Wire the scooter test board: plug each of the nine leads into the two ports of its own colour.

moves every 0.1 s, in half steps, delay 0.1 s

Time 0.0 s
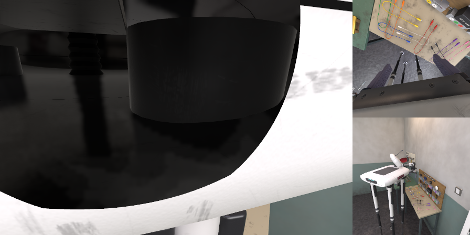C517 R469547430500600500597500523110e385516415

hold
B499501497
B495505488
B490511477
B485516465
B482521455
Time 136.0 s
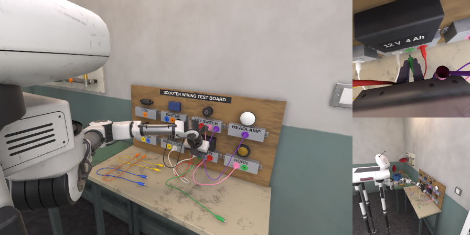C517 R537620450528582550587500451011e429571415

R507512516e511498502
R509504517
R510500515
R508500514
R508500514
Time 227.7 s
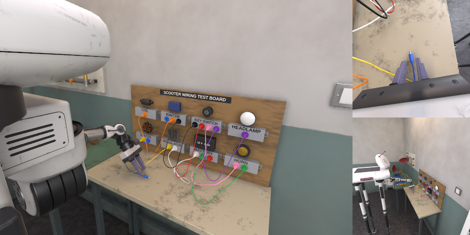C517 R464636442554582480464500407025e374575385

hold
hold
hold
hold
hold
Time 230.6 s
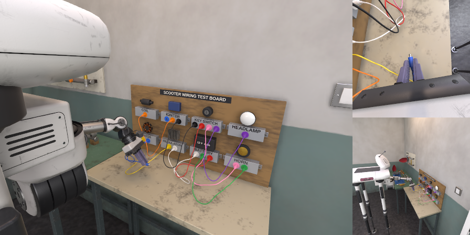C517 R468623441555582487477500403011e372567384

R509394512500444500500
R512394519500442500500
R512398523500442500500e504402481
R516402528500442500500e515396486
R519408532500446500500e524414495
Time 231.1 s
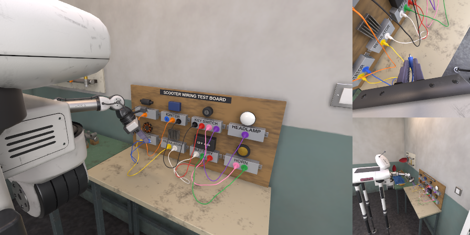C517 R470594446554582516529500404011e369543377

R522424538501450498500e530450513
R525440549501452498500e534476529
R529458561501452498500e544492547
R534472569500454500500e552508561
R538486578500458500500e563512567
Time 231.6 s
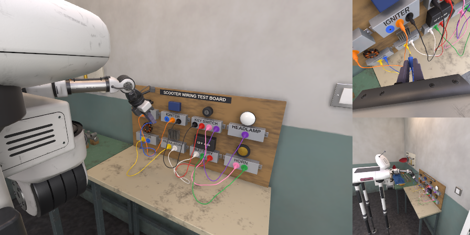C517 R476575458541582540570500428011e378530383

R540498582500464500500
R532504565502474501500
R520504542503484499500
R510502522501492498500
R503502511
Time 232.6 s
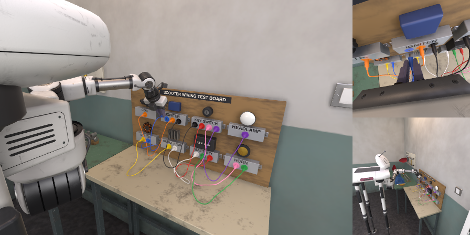C517 R486574477528582550588500452011e394531397

R501510503
R501522505499500502500
R502530508
R503532511e506506506
R505524515e509504508
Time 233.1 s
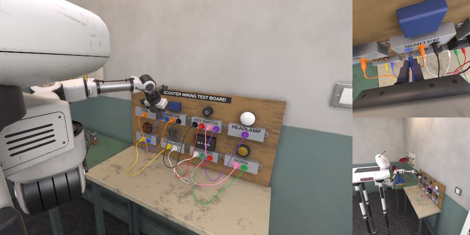C517 R486578478527582550587501452011e395533398

R507510516
R507504516
R507500516
R507498516
R510498515
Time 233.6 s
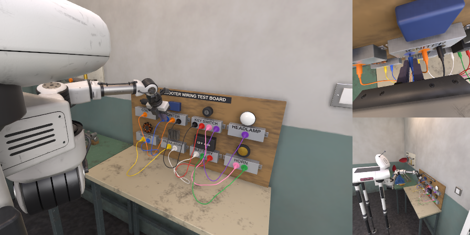C517 R488581482527582550588501452011e398535401

R510498518
R511498520
R509498517
hold
hold
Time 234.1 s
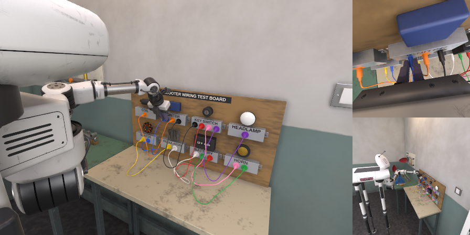C517 R489581484526584548588501452011e400535402

R503500506503500499500
R499500497500498500500
R498500496
hold
hold
R500498500500500500500
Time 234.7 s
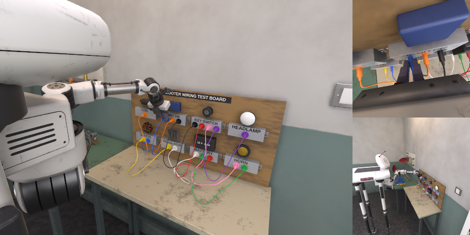C517 R489581484526583549588501452011e400535402

hold
hold
hold
R498498499500500500515
hold
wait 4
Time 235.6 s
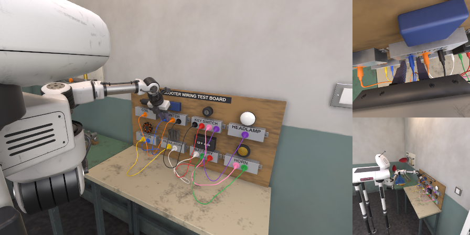C517 R489581484526584549588501452026e400535402

R499496495
R492484479499500502500
R479474460
R464476435e450476459
R456482416e436476446
R452490407e428508449
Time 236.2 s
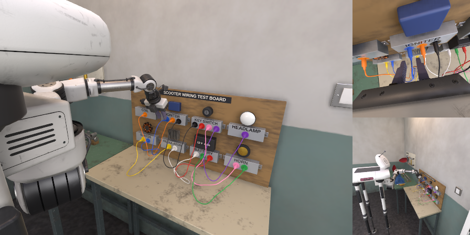C517 R484577475525584549588501453026e393532397

R451494406e430522450
R450496408e434512443
R455496418e446500443
R467498437
R479500460
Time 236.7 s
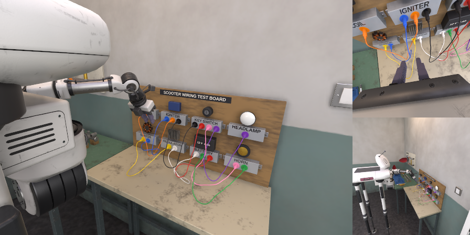C517 R471574451526583549588501453026e376533382

hold
R498500496
hold
R500500500499500502500
hold
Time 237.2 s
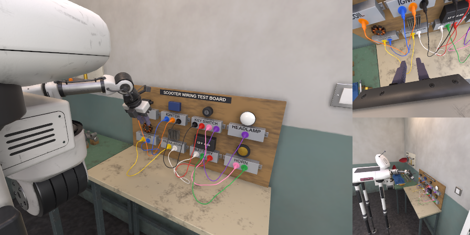C517 R469574446526584548588501453026e372533378

hold
hold
hold
hold
hold
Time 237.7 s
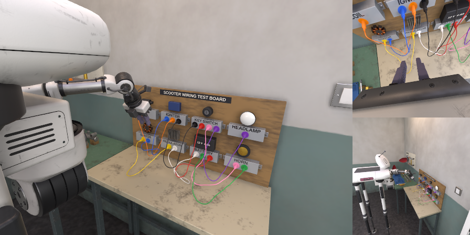C517 R469574446525584548588501453026e373533378

hold
hold
hold
hold
hold
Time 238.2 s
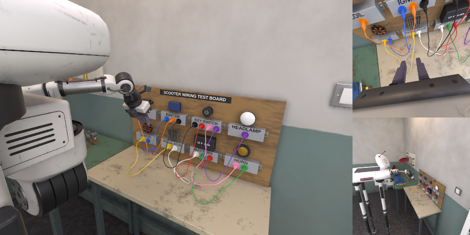C517 R469574446525584548588501453026e373533378

done
